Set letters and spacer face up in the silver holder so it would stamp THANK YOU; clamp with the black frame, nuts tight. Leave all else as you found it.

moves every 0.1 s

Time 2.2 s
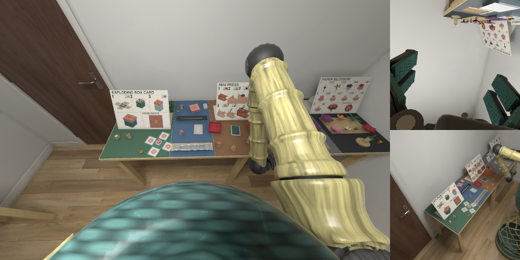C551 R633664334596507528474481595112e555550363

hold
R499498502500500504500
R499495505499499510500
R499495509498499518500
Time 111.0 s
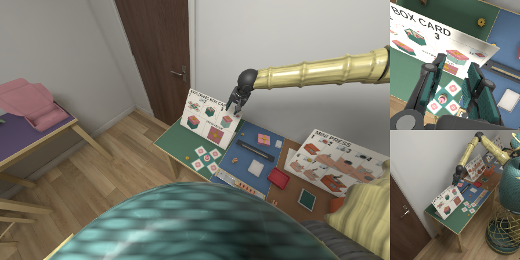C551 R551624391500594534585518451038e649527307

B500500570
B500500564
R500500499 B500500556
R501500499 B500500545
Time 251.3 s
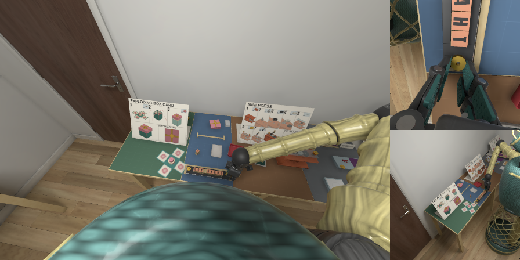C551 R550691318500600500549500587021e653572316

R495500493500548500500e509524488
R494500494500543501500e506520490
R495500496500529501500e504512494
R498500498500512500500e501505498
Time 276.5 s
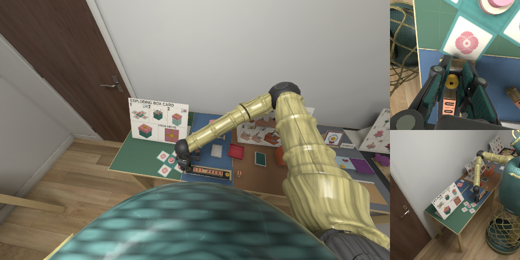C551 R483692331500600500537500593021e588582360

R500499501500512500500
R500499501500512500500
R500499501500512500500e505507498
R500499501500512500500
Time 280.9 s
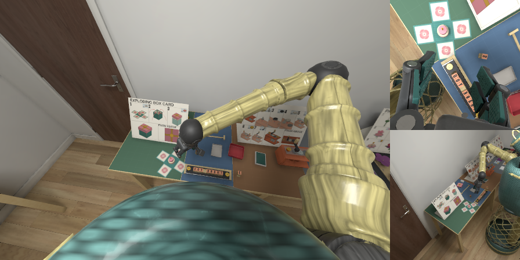C551 R484641334483595526583500555070e606559352

hold
R500500500
hold
R500500500
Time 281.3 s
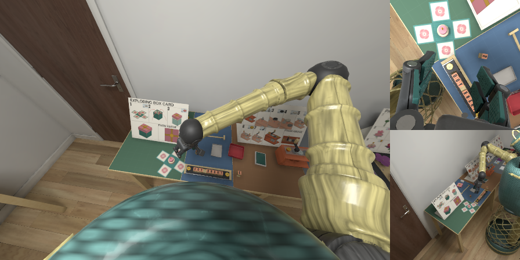C551 R484641334483595526583500556070e606559352

hold
hold
hold
hold
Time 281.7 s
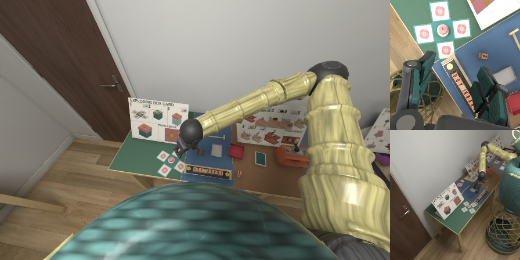C551 R484641334483595526583500556070e607559352

hold
hold
hold
hold
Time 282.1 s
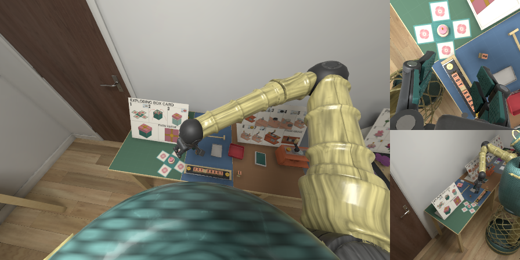C551 R484641334483595526583500556070e607559352

done
